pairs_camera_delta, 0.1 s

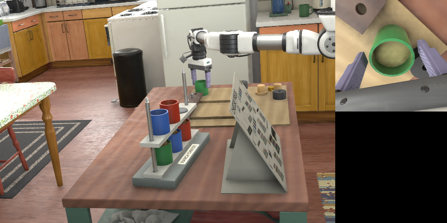R 156 -128 2182, 10 94 32, -64 -18 75, 78. Base. Camera 1501, -10 -94 -31

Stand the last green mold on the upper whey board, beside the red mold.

position x=+0 y=+0 z=+0 grip=-21 | base forward=+0 left=+0 turn_left=+0.0
